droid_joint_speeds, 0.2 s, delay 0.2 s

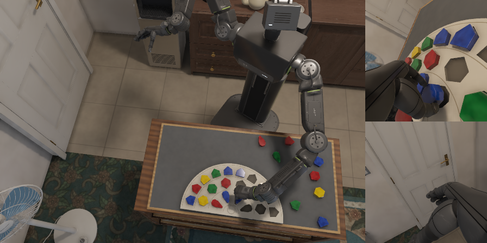R joints 30 139 -21 140 -117 63 -8, 396 -459 467, 84 -10 -53, -15 -99 -6, 81, tips 13 -10 103, 18 89 104, 3 90 105, -11 90 102, -24 88 86. L joints 64 42 -79 56 116 -52 -91, 620 266 63, 25 4 -97, -15 99 0, 19, tips 12 -17 104, 12 -59 105, 6 -38 53, -9 -36 47, -18 -35 42. Torso joints 768. Base. Camera 962 266 1570, -30 -28 -91, -60 80 -5

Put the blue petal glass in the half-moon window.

[-0.01, 0.00, 0.00, 0.00, 0.00, 0.00, 0.00, 0.00, 0.000, 0.000, 0.000, 0.000, 0.000, 0.000, 0.000, 0.000, 0.000, 0.000, 0.000, 0.000, 0.000, 0.000, 0.000, 0.00, -0.02, 0.01, -0.03, 0.01, -0.02, -0.04, 0.96, 0.000, 0.000, 0.000, 0.000, 0.000, 0.000, 0.000, 0.000, 0.000, 0.000, 0.000, 0.000, 0.000, 0.000, 0.000, 0.000, 0.000, 0.000, 0.00]
